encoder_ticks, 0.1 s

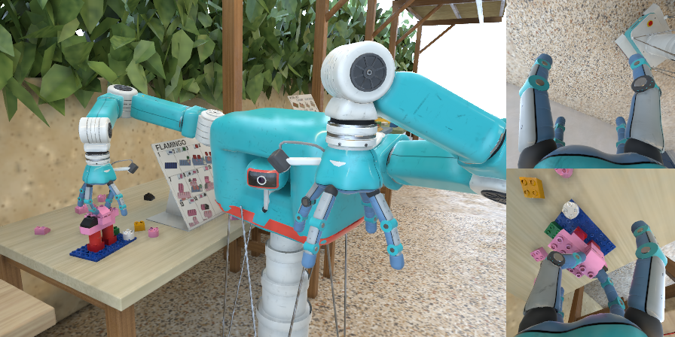R joints 94 79 -87 118 100 -79 33, 417 -309 126, 0 -3 -100, 92 39 -1, 25, tips 0 -19 122, 75 0 121, 0 20 123, -76 0 121. L joints 65 87 -29 103 -76 115 -53, 403 432 274, 0 0 -100, 0 -100 0, 126, tips 0 73 123, 73 0 123, 0 -73 123, -73 0 123. Torso joints 322. Base. Camera 811 675 482, -68 -69 -24, -71 70 1
3121,2952,1055,3390,3184,1146,2425,25,0,-19,122,75,0,121,0,20,123,-76,0,121,2791,3042,1720,3222,1185,3360,1442,126,0,73,123,73,0,123,0,-73,123,-73,0,123,322,0,0,2048

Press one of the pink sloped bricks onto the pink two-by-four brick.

3117,2952,1053,3392,3180,1150,2428,10,0,6,107,75,0,121,0,-16,98,-76,0,121,2792,3042,1720,3222,1185,3361,1442,126,0,73,123,73,0,123,0,-73,123,-73,0,123,322,0,0,2048
